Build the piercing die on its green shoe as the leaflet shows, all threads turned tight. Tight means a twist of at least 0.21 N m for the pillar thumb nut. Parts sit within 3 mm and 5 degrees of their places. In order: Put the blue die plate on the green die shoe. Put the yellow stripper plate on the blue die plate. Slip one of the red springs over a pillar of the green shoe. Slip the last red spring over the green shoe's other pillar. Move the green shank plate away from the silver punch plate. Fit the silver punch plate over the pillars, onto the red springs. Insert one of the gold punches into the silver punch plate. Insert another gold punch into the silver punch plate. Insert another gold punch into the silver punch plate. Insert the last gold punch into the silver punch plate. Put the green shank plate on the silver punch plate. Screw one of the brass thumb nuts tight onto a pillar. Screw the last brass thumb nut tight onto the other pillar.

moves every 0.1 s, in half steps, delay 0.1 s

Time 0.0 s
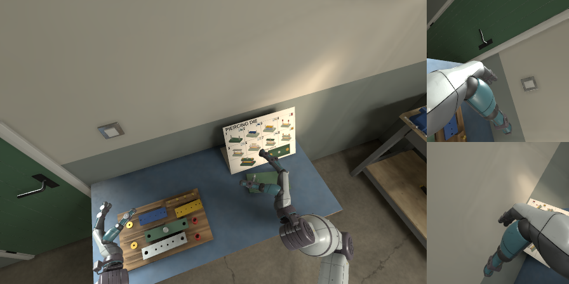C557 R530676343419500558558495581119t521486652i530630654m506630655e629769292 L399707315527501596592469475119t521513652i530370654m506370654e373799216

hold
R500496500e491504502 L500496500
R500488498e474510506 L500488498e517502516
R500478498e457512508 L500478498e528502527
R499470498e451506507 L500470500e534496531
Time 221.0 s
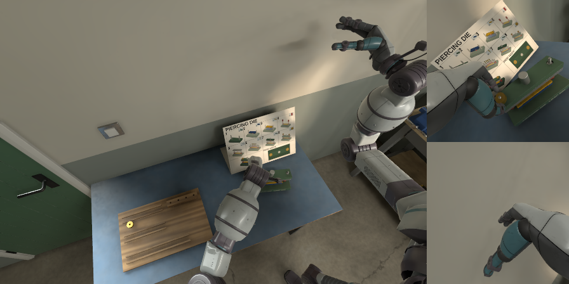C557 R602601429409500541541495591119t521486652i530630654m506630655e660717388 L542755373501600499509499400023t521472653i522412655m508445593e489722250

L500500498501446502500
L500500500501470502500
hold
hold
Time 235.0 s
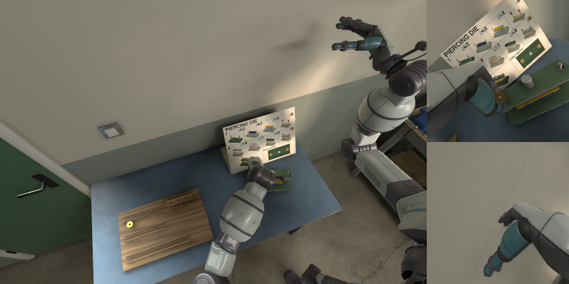C557 R602601429409500541541495591119t521486652i530630654m506630654e660717387 L542755373500600500506500400012t527466653i523422654m509445579e489724248

L500500502502530500500
L500500502500530500500t494473491
L501500502500530500500
L500500502500524498500
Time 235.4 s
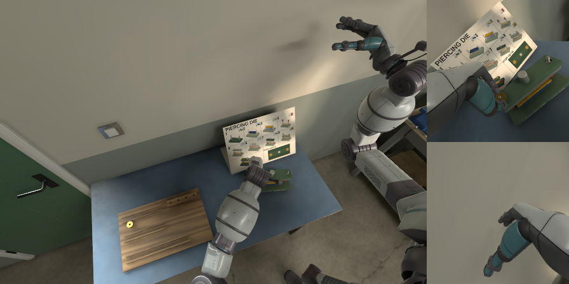C557 R602601429409500541541495591119t521486652i530630654m506630655e660717388 L543755373499600500486500401012t529465653i523422654m509445579e487721247

L500500502500516498500t492473491
L500500502500512498500
L500500502500512500500t490473491i505526490
L500500502500512500500
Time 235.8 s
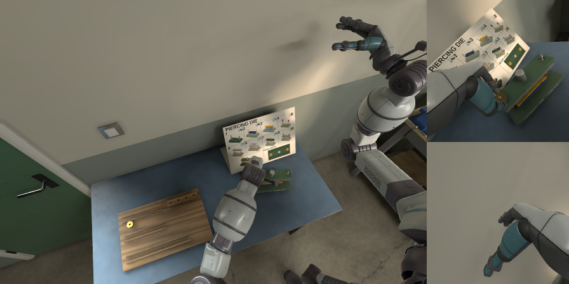C557 R602601429409500541541495591119t521486652i530630654m506630655e660717387 L543755373500600500478500402011t529465653i523422654m509445579e487721247

L500500502500512500500t489473491
L500500502500512500500
L500500502500514500500e493488502
L500500500500498500500t487473491
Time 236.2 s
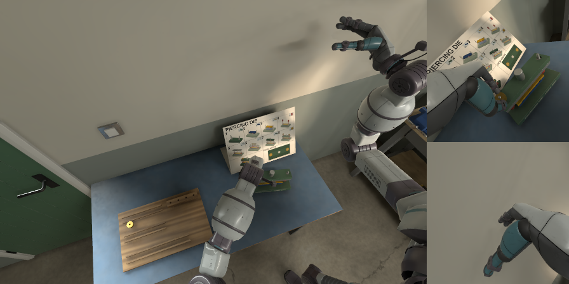C557 R602601429409500541541495591119t521486652i530630654m506630655e660717388 L543755373500600500471500404012t529465653i524422654m509445579e486719247

hold
hold
hold
hold
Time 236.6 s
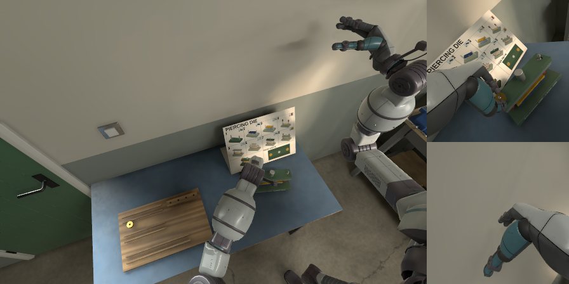C557 R602601429409500541541495591119t521486652i530630654m506630655e660717388 L543755373500600500476500403012t527465653i524422654m509445579e486719247

L500502500500514500500
L500502500500526500500t488473490i504527489
L498502500500532500500
L498502500500532500500
